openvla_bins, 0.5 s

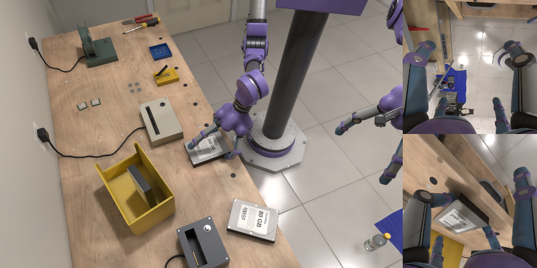R 73 32 1065, -31 65 69, 38 75 -54, 95, tips 0 -57 179, 127 0 172, -1 58 179, -126 0 172. L 468 20 730, 3 58 81, -94 -27 22, 195, tips 0 110 179, 110 0 179, 0 -110 179, -110 0 179. Camera 1787, -1 -58 -81

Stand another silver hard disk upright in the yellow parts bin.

121 113 108 124 119 135 105 128 130 127 124 128 130 128 124 127 132 128 130 128 128 128 128 128 128 255 128 128 128 128 128 128 128 128 128 128 128 128
